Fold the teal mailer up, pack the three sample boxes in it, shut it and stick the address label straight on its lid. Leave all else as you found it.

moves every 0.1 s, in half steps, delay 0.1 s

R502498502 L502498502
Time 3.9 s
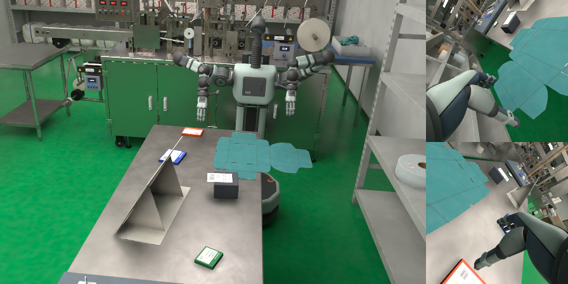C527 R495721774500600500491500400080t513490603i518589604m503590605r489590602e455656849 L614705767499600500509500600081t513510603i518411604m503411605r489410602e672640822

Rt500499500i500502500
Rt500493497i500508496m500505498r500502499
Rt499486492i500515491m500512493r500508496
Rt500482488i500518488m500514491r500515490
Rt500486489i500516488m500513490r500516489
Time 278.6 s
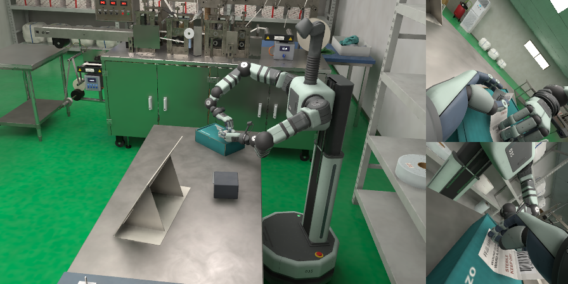C527 R533736761526593473565463433000t512543601i520543606m503543605r490542602e553660818 L524728743455495589588482543026t513477604i520440605m505438604r492466555e568700658

Ri500499500 Lm501502501
Rt498497500 Lm500506500
L496498491m500506500
Rt498497501 L486498472
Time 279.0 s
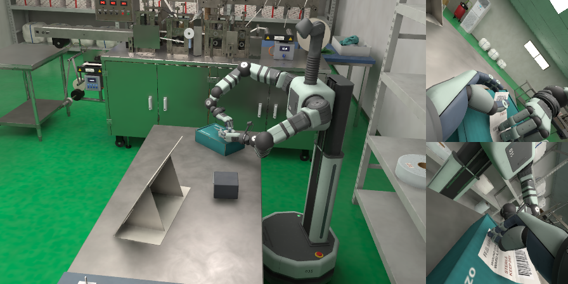C527 R533736761526593473565463433000t512542600i520543606m503542604r490542602e553660818 L524728742455494589588482544023t513478604i520443605m505440605r492466556e568700658

Ri500500499 L477494456
L478488446m500501500
L482472436
Rt498497500 L491452424
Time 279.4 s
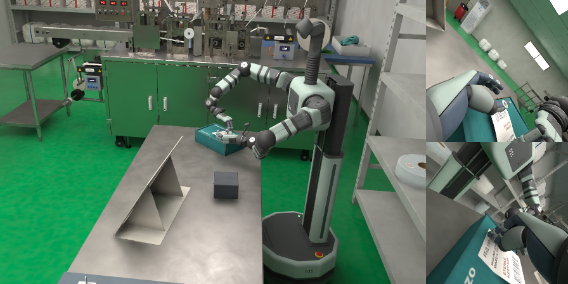C527 R533736761526593473565463433000t512541600i520542606m503542604r490542602e553660818 L519726733455494589588482544022t513478604i520443605m505443605r492466556e569695651

Ri501502501 L497438415
L497434413
R503510505r500496500 L499448432
Rt497497501r499500500 L501476467
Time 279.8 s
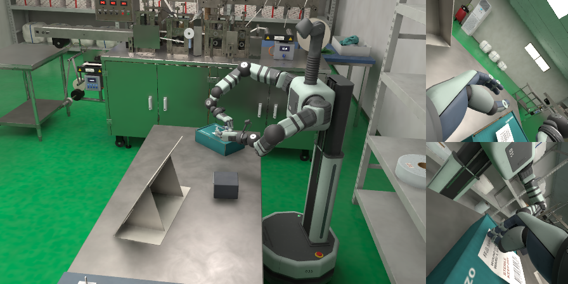C527 R533736761526593473565463433000t512541600i521543606m503542604r490542602e553660818 L518713715454494589588482544022t513478604i520443605m505443605r492466556e575680635

Rr500501500
Rr500502500
hold
L502498502
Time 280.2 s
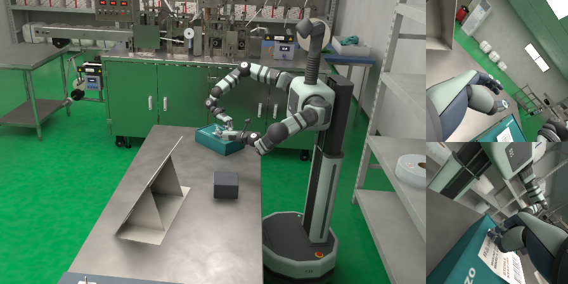C527 R533736761526593473565463433000t512541600i521543606m503542604r490542602e553660818 L518712713455494589588482544022t513478604i520443605m505443605r492466556e577677631

R503508505
R502498502
R496490499
R487490487
R479496477t497498500
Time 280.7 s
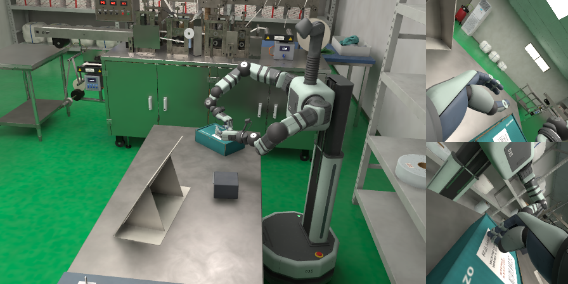C527 R532735761526593473564463433000t512540600i521543606m503541604r490542602e553659817 L518711713455494589588482544022t513478604i520443605m505443605r492466556e577677631

R484508480
R495514493 L502500498
R502512500
R502506502
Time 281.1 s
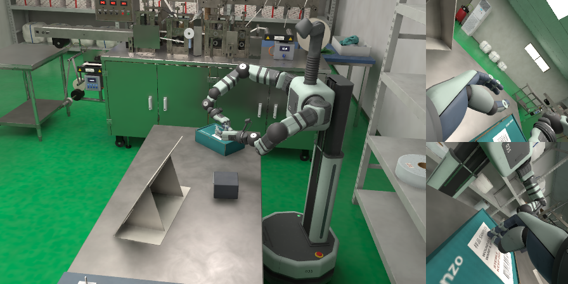C527 R529736757526593473564463433000t512540600i521543606m503541604r490542602e551661813 L518711713455494589588482544022t513478604i520443605m505443605r492466556e577677631

R500498500
R497488495
R485490484
R479496477
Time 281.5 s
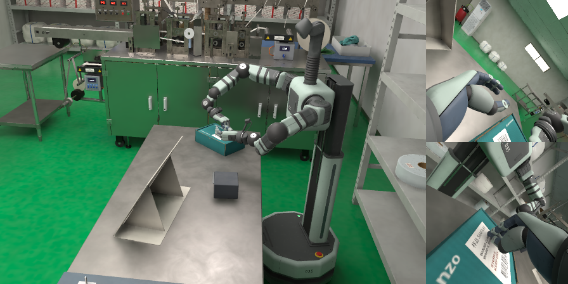C527 R528735757526593473564463433000t512540600i521543606m503541604r490542602e551661813 L518712713455494589588482544022t513478604i520443605m505443605r492466556e577677631

R486508482
R495514493
R502512500
hold
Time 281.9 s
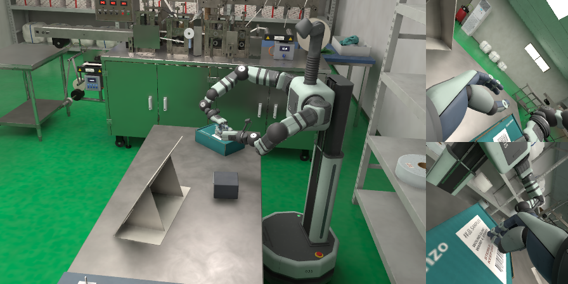C527 R526736753526593473564463433000t512540600i521543606m503541604r490542602e549663809 L518711713455494589588482544022t513478604i520443605m505443605r492466556e577677631

R500496500i499500500
R497488495
R485488484
R479496477
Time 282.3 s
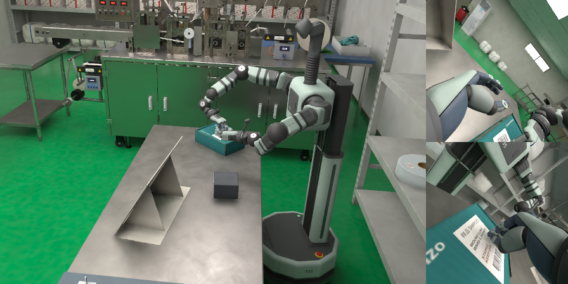C527 R524735753526593473564463433000t512540600i520543606m503541604r490542602e549662808 L518712713455494589588482544022t513478604i520443605m505443605r492466556e577677631

R486508482
R495514493
R500512500
R502504502
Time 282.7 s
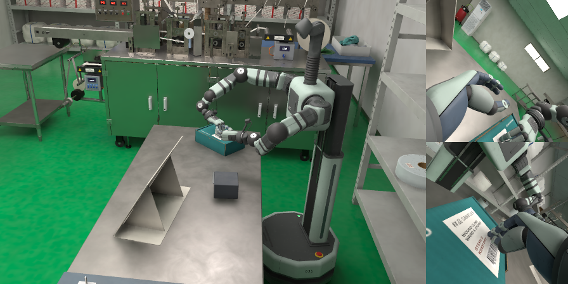C527 R522736749526593473564463433000t512540600i520543606m503541604r490542602e548665804 L518711713455494589588482544022t513478604i520443605m505443605r492466556e577677631

R500494500
R497486495
R485488484t497499501
R479496477
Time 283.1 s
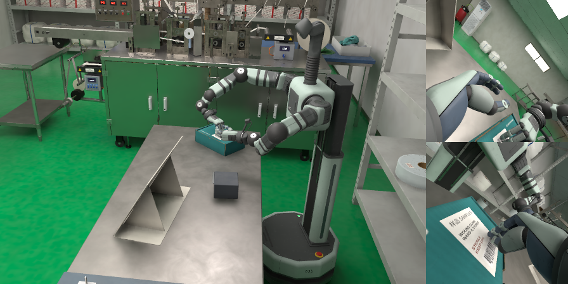C527 R520735749526593473564463433000t512540600i520544606m503541604r490542602e548664803 L518712713455494589588482544022t513478604i520443605m505443605r492466556e577677631

R486508482
R495516493
hold
hold
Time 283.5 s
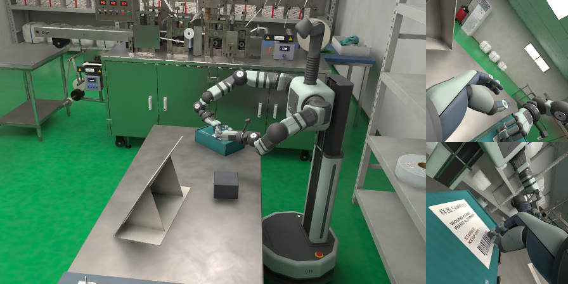C527 R518737746526593473564463433000t512540600i520544606m503541604r490542602e546667798 L518711713455494589588482544022t513478604i520443605m505443605r492466556e577677631

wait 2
R502508500
R502510502
hold
R503508503m500500501
